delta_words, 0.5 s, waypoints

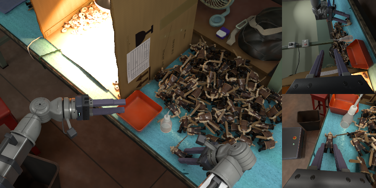R 136 1028 464, -54 76 35, 55 0 84, 29. L -69 876 562, 98 13 14, -13 99 -1, 34. Camera 1045, -1 82 57, 100 1 0

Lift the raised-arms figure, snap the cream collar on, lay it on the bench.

R right 0 tipaway 0 open 19 L right 0 tipaway 0
